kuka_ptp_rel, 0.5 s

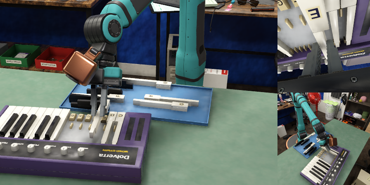R joints 12 -3 109 19 46 -35, 721 -91 86, 52 12 -85, -23 97 0, 12. Camera 1556 345 660, -82 -31 -48, -35 94 -1

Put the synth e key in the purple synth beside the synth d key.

PTP_REL {A1 0.01, A2 0.31, A3 0.71, A4 0.34, A5 -0.95, A6 -0.48}
GRIP(0.0)
